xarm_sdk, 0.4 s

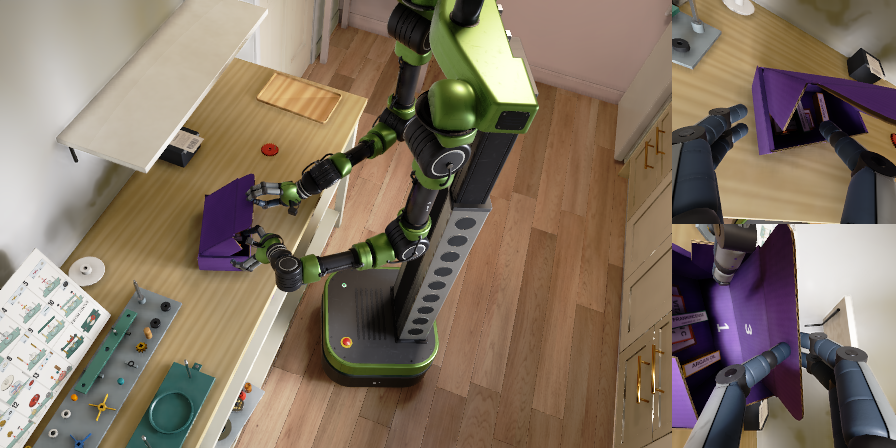R 521 42 1062, 98 18 -4, 4 1 100, 0, tips 0 -1 143, 12 16 145, -12 13 146. L 542 172 993, 69 -40 -60, -25 -91 32, 79, tips 0 49 146, 12 -48 147, -12 -48 147. Base. Camera 420 1127 2434, -9 -59 -80, -100 3 9
right.set_servo_cartesian([520.7, 42.0, 1062.4, 92.5, 0.0, 100.6])
right.set_gripper_position(0)
right.move_thumb(0.0, -1.2, 142.8)
right.move_index(11.5, 15.7, 145.4)
right.move_middle(-11.5, 12.7, 145.8)
left.set_servo_cartesian([541.9, 172.3, 993.1, 151.9, -47.1, 6.2])
left.set_gripper_position(535)
left.move_thumb(0.0, 48.8, 145.6)
left.move_index(11.5, -47.7, 146.9)
left.move_middle(-11.5, -47.8, 146.7)
base.move(0.0, 0.0, 0.0)

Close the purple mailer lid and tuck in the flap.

right.set_servo_cartesian([520.8, 41.9, 1062.7, 92.2, 0.2, 100.5])
right.set_gripper_position(3)
right.move_thumb(0.0, 22.9, 126.8)
right.move_index(11.5, -5.8, 135.7)
right.move_middle(-11.5, -9.5, 134.8)
left.set_servo_cartesian([529.7, 230.4, 1006.9, 152.9, -35.4, 3.7])
left.set_gripper_position(539)
left.move_thumb(0.0, 49.2, 145.8)
left.move_index(11.5, -47.3, 146.1)
left.move_middle(-11.5, -48.1, 146.7)
base.move(0.0, 0.1, 0.0)
